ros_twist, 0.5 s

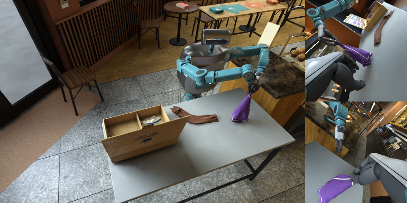R 560 65 302, 0 0 -100, 19 98 0, 0, tips 14 40 125, 21 47 124, 5 48 125. L 452 246 183, 36 -7 -93, -49 84 -25, 38, tips 15 -21 124, 21 -73 125, 4 -73 125. Base. Camera 1238 -887 1162, -67 22 -70, 33 94 -2

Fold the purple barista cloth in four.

right_twist: {linear: {x: -0.005, y: -0.006, z: 0.018}, angular: {x: 0.00, y: 0.00, z: 0.00}}
right_gripper: {position: 0.000}
right_thumb: {thumb_x: 0.000, thumb_y: 0.000, thumb_z: 0.000}
right_index: {index_x: 0.000, index_y: 0.000, index_z: 0.000}
right_middle: {middle_x: 0.000, middle_y: 0.000, middle_z: 0.000}
left_twist: {linear: {x: 0.035, y: -0.018, z: 0.003}, angular: {x: -0.09, y: 0.22, z: 0.03}}
left_gripper: {position: 0.038}
left_thumb: {thumb_x: 0.000, thumb_y: 0.000, thumb_z: 0.000}
left_index: {index_x: 0.000, index_y: 0.000, index_z: 0.000}
left_middle: {middle_x: 0.000, middle_y: 0.000, middle_z: 0.000}
cmd_vel: {linear: {x: 0.000, y: 0.000}, angular: {z: 0.000}}
